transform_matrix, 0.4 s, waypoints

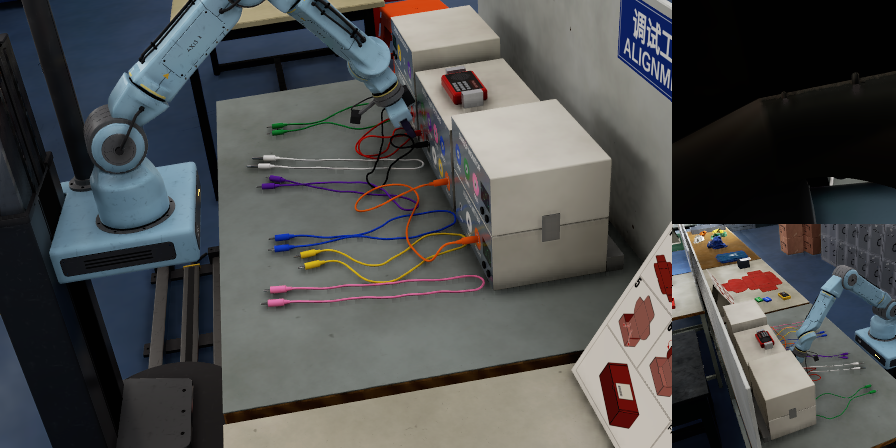R 673 117 59, 39 0 -92, 0 -100 0, 11. Base. Camera 380 -1637 889, 5 86 -51, 99 -13 -11
matrix: 0.920 -0.003 0.392 0.673 -0.003 -1.000 0.000 0.117 0.392 -0.001 -0.920 0.059; gripper: 0.011
base: 0.000 0.000 0.000

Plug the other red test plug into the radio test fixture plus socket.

matrix: 0.917 -0.001 0.399 0.686 -0.001 -1.000 0.001 0.117 0.399 -0.001 -0.917 0.059; gripper: 0.000
